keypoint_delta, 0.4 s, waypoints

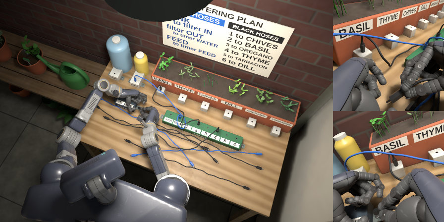R -145 1440 679, -59 57 57, 70 1 71, 0, tips 15 38 125, 23 46 124, 6 54 126, -10 42 60, -21 40 55. L -164 1461 704, 40 74 -54, -80 0 -60, 26, tips 16 -18 106, 16 -75 108, 6 -44 74, -10 -40 66, -22 -39 59. Base. Camera 2372, -1 91 42, 100 2 0

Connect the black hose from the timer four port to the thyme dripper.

R560372504507509501509509500t501507498i500502500m500497498r500501499l500500500 L504446492511522534509514550t500500501i500500500m500501499r500501500l500500500 B500500500
